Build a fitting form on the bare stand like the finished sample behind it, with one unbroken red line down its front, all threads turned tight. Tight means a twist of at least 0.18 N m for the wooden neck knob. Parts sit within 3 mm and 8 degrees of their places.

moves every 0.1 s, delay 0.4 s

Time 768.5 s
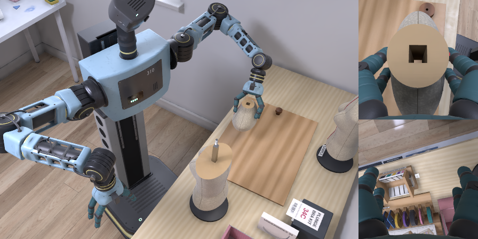C548 R448734379500600500575500566112t519434631i519566631m481566631r481434631e376679406 L569758501473577442409500542072t519544631i519455631m481449632r481551631e540702594

L475444456499503500500
L475444456499503500500
L476443457499503500500
L476443458499503500500
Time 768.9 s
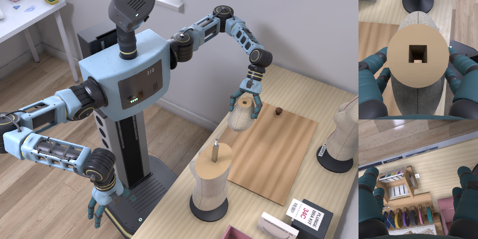C548 R448734379500600500575500566112t519434631i519566631m481566631r481434631e376679406 L562744488472577443410500544072t519544631i519455631m481449632r481550631e548702588

L476442459499503500500e526485448
L476442459499503500500e522479445
L476442459e518476442
L476442459500503500500e513473441
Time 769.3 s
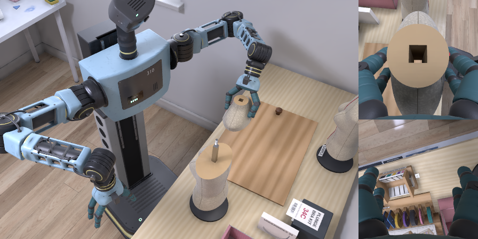C548 R448734379500600500575500566112t519434631i519566631m481566631r481434631e376679406 L554725472470577444412500547072t519544631i519455631m481449632r481550631e558701576

L476443457e507469439
L475445455499502500500
L474451451499502500500
L473459447499502500500
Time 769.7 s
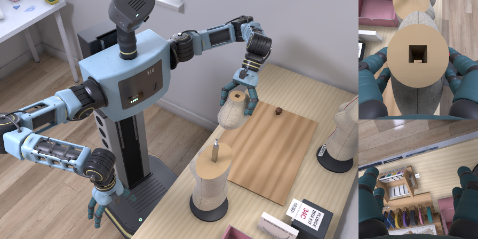C548 R448734379500600500575500566112t519434631i519566631m481566631r481434631e376680406 L547707459468577445414500550072t519544631i519455631m481449632r481550631e566695559

L473474443499503500500
L474488441
L477501445499502500500
L481508453499502500500
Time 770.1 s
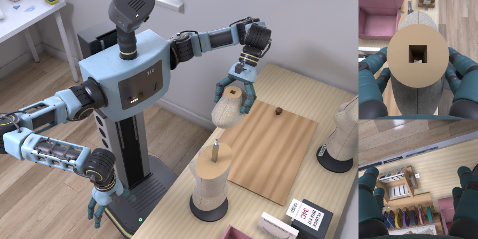C548 R448734379500600500575500566112t519434631i519566631m481566631r481434631e376680406 L540690445466577446415499552072t519543631i519455631m481449632r481550631e567686540

L486510465e489498471
L491509477
L496506488
hold
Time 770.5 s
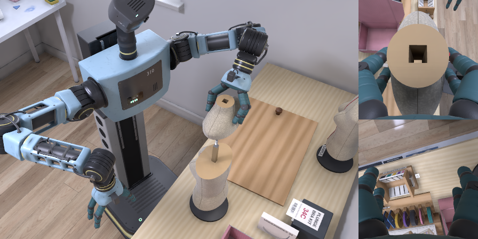C548 R448734378500600500575500566112t519434631i519566631m481566631r481434631e376680406 L531684426465578448416499555072t519543631i519455631m481449632r481550631e563679521

hold
L500500501
hold
hold
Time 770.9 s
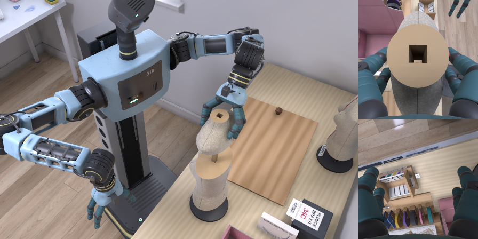C548 R448734378500600500575500566112t519434631i519566631m481566631r481434631e376680406 L527686416464577448417499556072t519543631i519455631m481449632r481550631e560679513

hold
hold
L501499503
hold
hold
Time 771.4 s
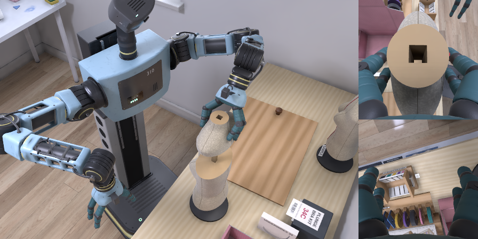C548 R448734378500600500575500566112t519434631i519566631m481566631r481434631e376680406 L527687416464577448417499556072t519543631i519455631m481449632r481550631e560679512

L500499503
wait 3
L500503502500500499500
L500507503
L500511503500501499500
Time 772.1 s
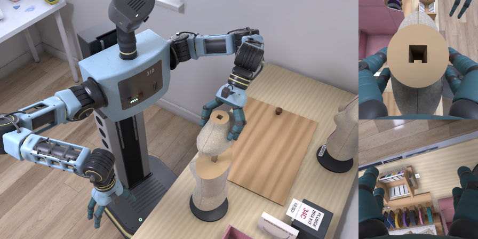C548 R448734378500600500575500566112t519434631i519566631m481566631r481434631e376680406 L527687416464577447417499556072t519543631i519455631m481449632r481550631e560679513

L500513502
L501513502
L500514502
L500514502
L500514502
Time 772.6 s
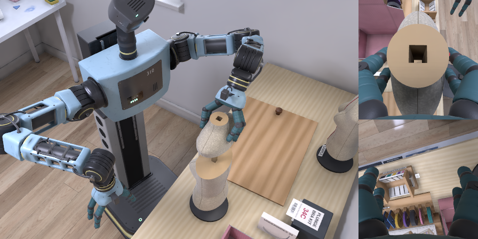C548 R448734378500600500575500566112t519434631i519566631m481566631r481434631e376680406 L527689416464577448417500556072t519543631i519455631m481449632r481550631e560680513

L500514502
L500513502
L500513502
L500512502
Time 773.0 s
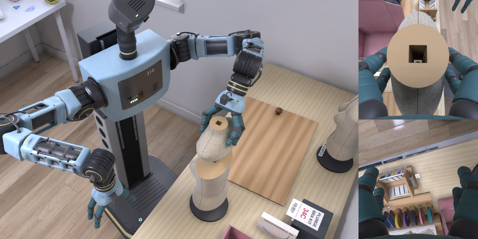C548 R448734378500600500575500566112t519434631i519566631m481566631r481434631e376680406 L527694416464578448418500557072t519543631i519455631m481449632r481550631e562682514

L500508502
hold
hold
hold
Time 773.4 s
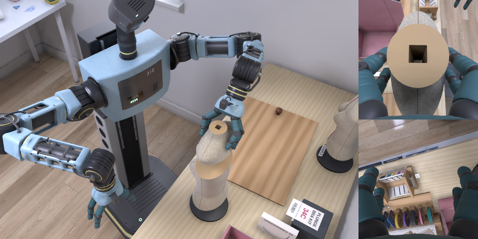C548 R448734378500600500575500566112t519434631i519566631m481566631r481434631e376680406 L528699416464577448418500557072t519543631i519455631m481449632r481550631e563684515

hold
L500508502
L500518502
L500530502m501543495r501457494e505511507
L500536502
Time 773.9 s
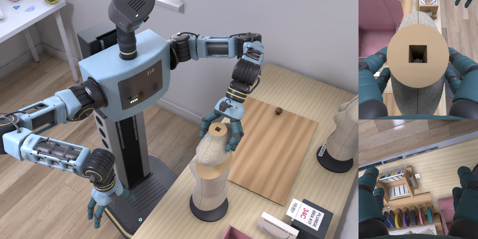C548 R448734378500600500575500566112t519434631i519566631m481566631r481434631e376680406 L527700416464578448418500557072t519543631i519455631m481449632r481550631e563685515

L500534502
L499529502
L500522502
L500516502
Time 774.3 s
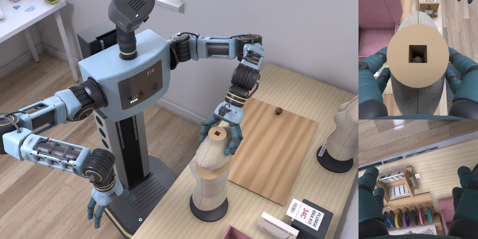C548 R448734378500600500575500566112t519434631i519566631m481566631r481434631e376680406 L528706416464577448418500557072t519543631i519455631m481448632r481550631e564687516

L500509502
hold
hold
hold
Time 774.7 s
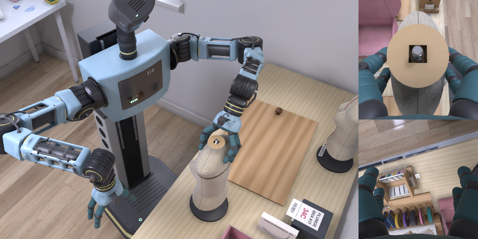C548 R448734378500600500575500566112t519434631i519566631m481566631r481434631e376680406 L527715416464577448418500557072t519543631i519455631m481448632r481550631e565691517

hold
Lt500479498i501534494m501533498r501467497
L500498502t500493500i500512500m500511501r500489501
L501490504t500501500i500499500m500499500r500501500
L503480507t500503500i500497500m500497500r500503500
L510469516t500505500i500495500m500495500r500505500
L517464527t500518500i500484500m500485499r500515500
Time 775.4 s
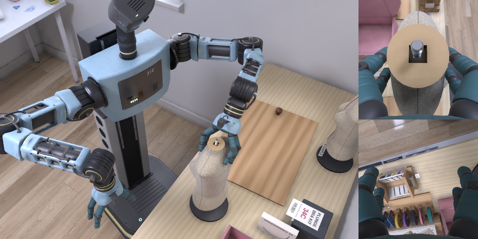C548 R448734378500600500575500566112t519434631i519566631m481566631r481434631e376680406 L528717416464577448418500557072t519544631i519455631m481448631r481551631e565692518

L525469538501499499500t500516500i500485500m500489500r500510500e505490529
L530480545502499498500m500496500r500505500
L532500548504499497500m500502500
L530521548506499496500i500499500
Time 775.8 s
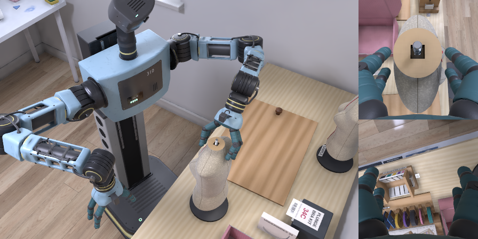C548 R448734378500600500575500566112t519434631i519566631m481566631r481434631e376680406 L529711419464577448418500557080t519548631i519451631m481444631r481555631e566691519

L526539544508498496500
L522551540509498495500
L517557535509499495500
L512561531509500495500e500514525
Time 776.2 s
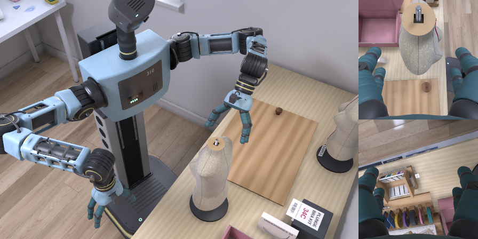C548 R448734379500600500575500566112t519434631i519566631m481566631r481434631e376680406 L538706432467579449417501556109t519562631i519438631m481437631r481562632e567689529

Re501497500 L508563528509500494500
L505565525510500494500
L502565523511500494500
L500567521511500493500
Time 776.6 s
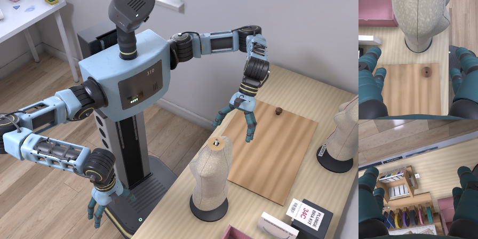C548 R448734379500600500575500566112t519434631i519566631m481566631r481434631e376680406 L545722444472585455416501554109t519562631i519438631m481438631r481562632e569695541

L497567518512500492500
L494566516514500491500
L491564513516501490500
L488561511517501489500
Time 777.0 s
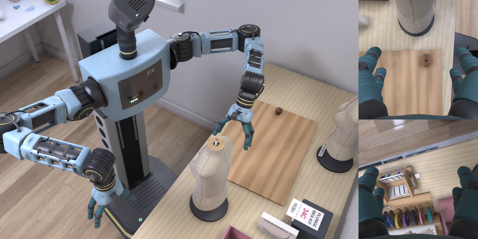C548 R448734379500600500575500566112t519434631i519566631m481566631r481434631e376679407 L547740451476590463416500554109t519562631i519438631m481438631r481562632e569698547

L487554508518501488500
L487545505517501488500
L489533503514501490500
L491523502510501493500
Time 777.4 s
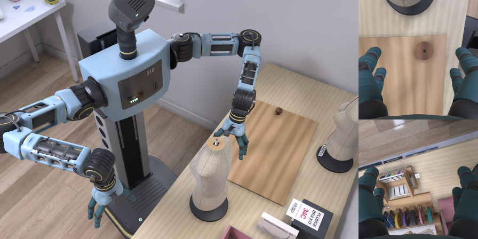C548 R448734379500600500575500566112t519434631i519566631m481566631r481434631e376679406 L546764456486597479416500555109t519562631i519438631m481438631r481562632e569703544

L495513501
hold
L499502501
L500501501500500499500
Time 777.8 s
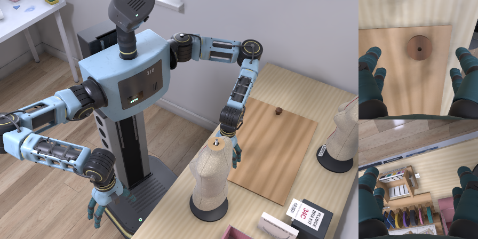C548 R448734378500600500575500566112t519434631i519566631m481566631r481434631e376679407 L543778458498600496417500555108t519562631i519438631m481438631r481562632e569707532

hold
hold
L499505501t499495500i500505500m500505500r500496499
L499511501
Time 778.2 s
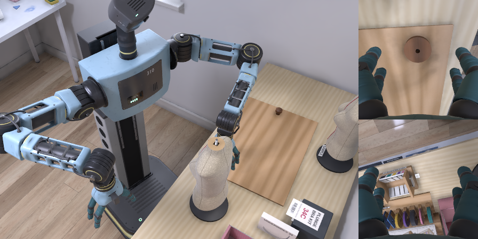C548 R448734379500600500575500566112t519434631i519566631m481566631r481434631e376679407 L542780458500600500417500556109t519562631i519438631m481438631r481562632e568708528

L499517501t500495500
L499520500t500495500i500504500m500504500r500495500e499506496
L500520501t500495500i500504500m500504500r500495500e499505496
L500519501t500495500i500504500m500504500r500494500
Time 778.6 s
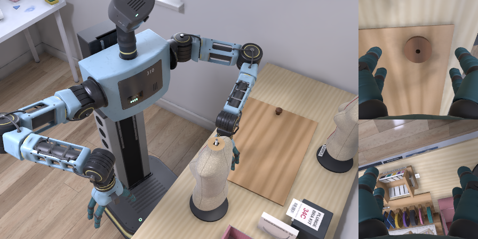C548 R448734378500600500575500566112t519434631i519566631m481566631r481434631e376679407 L542781458501600500417500556107t519561631i519438631m481439631r481561632e568708528

L500516501t500495500i500504500m500504500r500495500
L499512501t500495500i500504500m500504500r500495500
L500507501t500495500i500504500m500504500r500495500
Lt500495500i500504500m500504500r500495500
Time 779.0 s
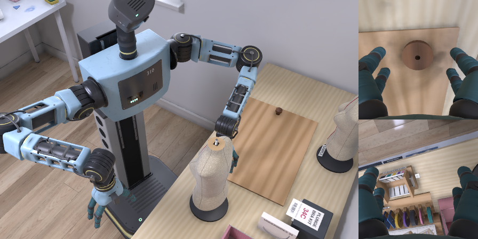C548 R448734378500600500575500566112t519434631i519566631m481566631r481434631e376679407 L542787458500600500417500556093t518554631i519445631m481445631r481555631e568710527

L500501501t500495500i500504500m500504500r500495500
Lt500495500i500504500m500504500r500495500
Lt500495500i500504500m500504500r500495500
Lt500495500i500504500m500504500r500495500
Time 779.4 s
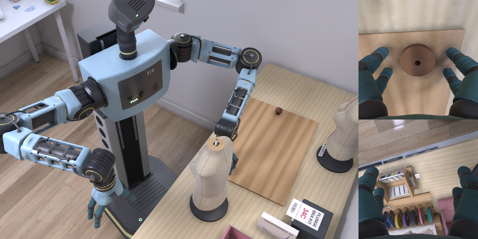C548 R448734378500600500575500566112t519434631i519566631m481566631r481434631e376679407 L542791458500600500417500556084t518549631i519449631m481449631r481550631e568712526

Lt500495500i500504500m500504500r500495500
Lt500495500i500504500m500504500r500495500
Lt500495500i500504500m500504500r500495500
Lt500495500i500504500m500504500r500495500
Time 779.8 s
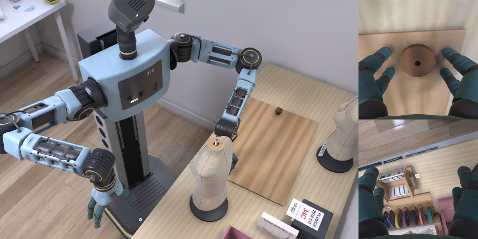C548 R448734378500600500575500566112t519434631i519566631m481566631r481434631e376679407 L542791458500600500417500556073t518542631i519453631m481454631r481544631e568712526

Lt500495500i500504500m500505500r500495500
Lt500495500i500504500r500495500
Lt500495500i500505500m500505500r500495500
Lt500495500m500505500r500495500
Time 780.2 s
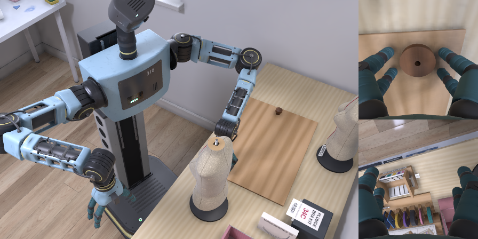C548 R448734378500600500575500566112t519434631i519566631m481566631r481434631e376679407 L542791458500600500417500556063t518536631i519457631m481458631r481539631e568712526

Lt500495500i500505500m500505500r500495500
Lt500495500i500505500m500505500r500495500
Lt500495500i500505500m500505500r500495500
Lt500495500i500505500m500505500r500495500
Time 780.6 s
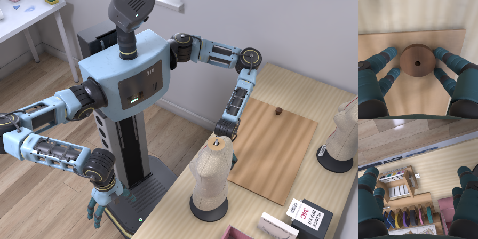C548 R448734378500600500575500566112t519434631i519566631m481566631r481434631e376679407 L542791458500600500417500556054t518531631i519461631m481462631r481534631e568712526

Lt500495500i500505500m500505500r500495500
Lt500499500i500505500m500505500r500495500
Lt500501500i500500499m500500499r500495500
Lt500496499i500506499m500506499r500495499
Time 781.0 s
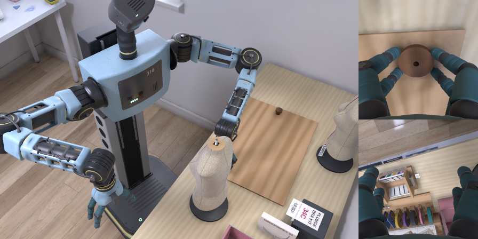C548 R448734378500600500575500566112t519434631i519566631m481566631r481434631e376679407 L542791458500600500417500556041t518524631i519467631m481468631r481528631e568712526

Lt500488496i500516496m500516496r500486495
L500498501t500486495i500520495m500520495r500483494
L500490501t500488496
L499480502
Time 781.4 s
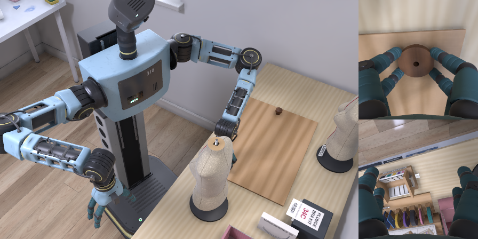C548 R448734378500600500575500566112t519434631i519566631m481566631r481434631e376679407 L542791458500600500417500556040t519524631i519468631m481469631r481525631e568712526

L494472508500499500500
L488469516
L483469523i500520495m500520495r500483495
L481471526500499501500t500487496i500523494m500523494r500481494
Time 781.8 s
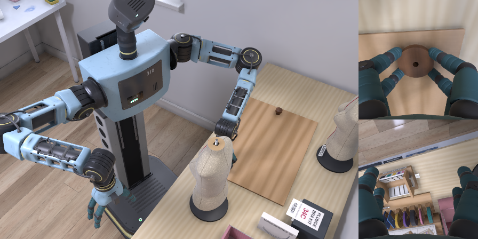C548 R448734378500600500575500566112t519434631i519566631m481566631r481434631e376679407 L542790458501600500417500556036t519521630i519469631m481470631r481523631e568712526

L483477524t500485495i500525492m500525492r500479492
L486484519i500526492m500526492r500477492
L492491512
hold
